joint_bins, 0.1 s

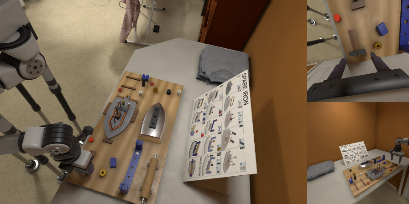R joints 104 94 -88 129 -86 89 -64, 531 -234 80, 1 0 -100, 100 -1 1, 74. Torso joints 598. Base. Camera 786 -374 752, -10 59 -80, 96 27 7

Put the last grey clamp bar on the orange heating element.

128 128 128 128 128 128 128 172 128 128 128 128
